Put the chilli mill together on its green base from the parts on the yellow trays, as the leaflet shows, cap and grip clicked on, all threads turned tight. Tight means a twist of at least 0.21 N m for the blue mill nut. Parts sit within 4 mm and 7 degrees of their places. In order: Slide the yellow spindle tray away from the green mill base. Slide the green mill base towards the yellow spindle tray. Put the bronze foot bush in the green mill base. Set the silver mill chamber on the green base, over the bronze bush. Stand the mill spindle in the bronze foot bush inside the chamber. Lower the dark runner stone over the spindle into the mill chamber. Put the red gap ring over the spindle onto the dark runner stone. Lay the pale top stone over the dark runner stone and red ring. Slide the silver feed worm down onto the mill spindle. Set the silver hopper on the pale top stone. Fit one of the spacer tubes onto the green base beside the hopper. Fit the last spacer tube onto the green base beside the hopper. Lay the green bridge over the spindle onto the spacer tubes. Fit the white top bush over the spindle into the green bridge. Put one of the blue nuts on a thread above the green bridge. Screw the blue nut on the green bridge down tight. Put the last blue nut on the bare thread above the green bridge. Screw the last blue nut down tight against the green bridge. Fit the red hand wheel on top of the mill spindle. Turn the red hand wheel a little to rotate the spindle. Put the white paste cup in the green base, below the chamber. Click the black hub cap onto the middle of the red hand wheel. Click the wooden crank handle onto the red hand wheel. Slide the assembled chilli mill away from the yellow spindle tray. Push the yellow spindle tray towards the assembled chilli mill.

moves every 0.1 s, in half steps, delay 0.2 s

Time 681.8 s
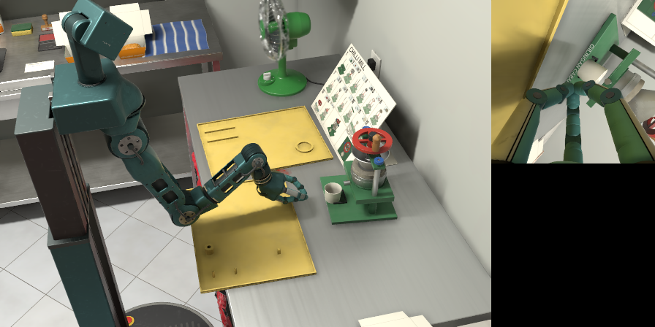C540 R530829587582556515555417510000t500493653i508504653m493504653e436814558

R477518458498498506500
R491526480498500512500
R498524493498500512500t500504497m506497496
R501512498
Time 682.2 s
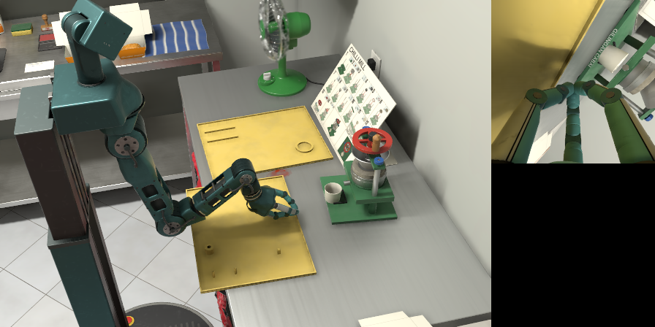C540 R524833575580558516557419511000t500493653i508504653m493504653e431816555

hold
R500500500m505497497
R500500500499500502500t500504498
R500504500
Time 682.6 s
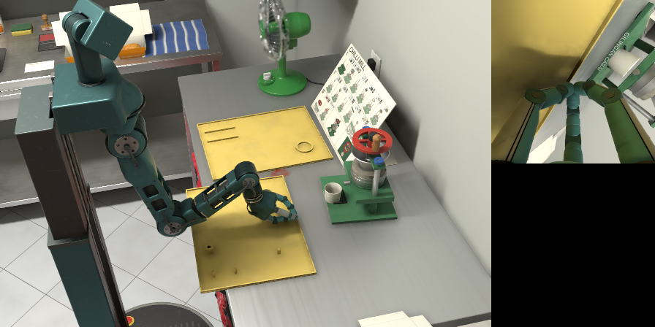C540 R524835575577561515560421511000t500493653i507504653m493504653e432815555

R497510500500500503500
R499514502500500503500
R506510502499500502500
R515504504499500502500
